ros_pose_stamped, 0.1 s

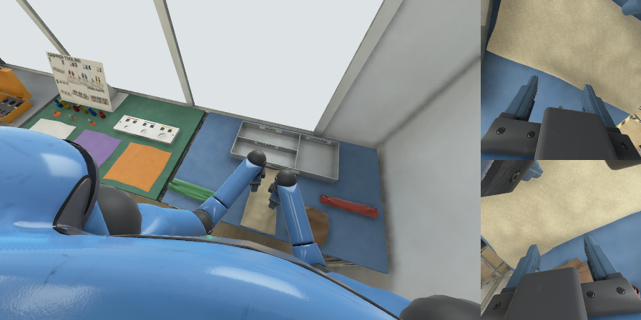R 409 -57 65, 0 0 -100, 97 -26 0, 70. L 463 64 66, 1 -1 -100, -95 -31 -1, 70. Base. Camera 95 20 897, 49 15 -86, 29 -96 0
right_pose: {position: {x: 0.4088, y: -0.0573, z: 0.0652}, orientation: {x: -0.793, y: -0.609, z: 0.000, w: 0.002}}
right_gripper: {position: 0.0697}
left_pose: {position: {x: 0.4634, y: 0.0642, z: 0.0655}, orientation: {x: -0.810, y: 0.586, z: -0.005, w: 0.000}}
left_gripper: {position: 0.0696}
base: {forward: 0.0000, left: 0.0000, turn_left: 0.000}

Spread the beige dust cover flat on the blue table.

right_pose: {position: {x: 0.4204, y: -0.0592, z: 0.0643}, orientation: {x: -0.755, y: -0.656, z: 0.000, w: 0.001}}
left_pose: {position: {x: 0.4491, y: 0.0586, z: 0.0644}, orientation: {x: -0.764, y: 0.645, z: -0.003, w: 0.001}}
